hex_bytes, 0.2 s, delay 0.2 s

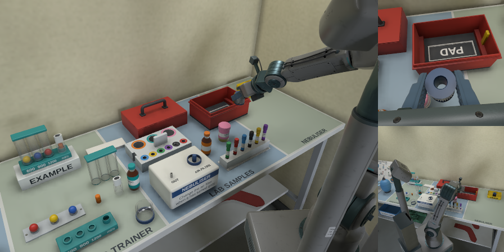R 202 550 991, -39 69 61, 84 -1 55, 39. Camera 736, 1 57 82, 100 -1 0

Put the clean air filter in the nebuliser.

75C54775798D81B673B20
